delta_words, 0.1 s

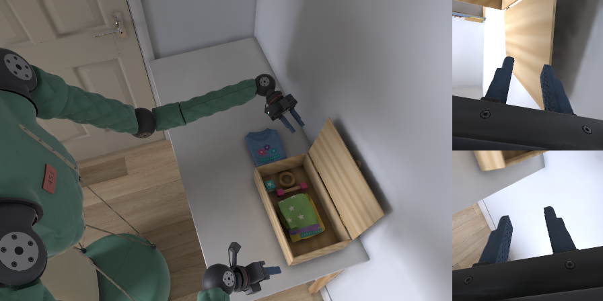R 127 1128 239, 73 64 23, 61 -77 19, 40. L 262 1156 786, 57 25 -78, 81 -8 57, 34. Base. Camera 2155, -1 86 51, 100 1 0

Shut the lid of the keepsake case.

R right 0 L right 10 down 1 away 1 tipnear 5 ccw 6 tipleft 2 B500500500
